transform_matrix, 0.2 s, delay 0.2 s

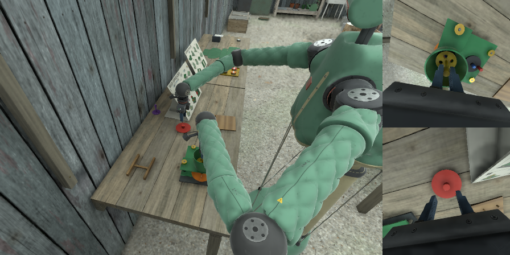R 783 -136 103, 0 0 -100, -4 -100 0, 46. L 576 234 196, 0 0 -100, 22 -98 0, 14. Base. Camera 484 890 944, 17 -73 -66, -97 -24 2
right matrix: 0.999 -0.038 0.000 0.783 -0.038 -0.999 0.002 -0.136 0.000 -0.002 -1.000 0.103; gripper: 0.046
left matrix: 0.976 0.219 -0.002 0.576 0.219 -0.976 -0.003 0.234 -0.003 0.002 -1.000 0.196; gripper: 0.014
base: 0.000 0.000 0.000

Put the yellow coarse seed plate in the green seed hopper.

left matrix: 0.976 0.220 0.000 0.576 0.220 -0.976 -0.002 0.234 0.000 0.002 -1.000 0.168; gripper: 0.000
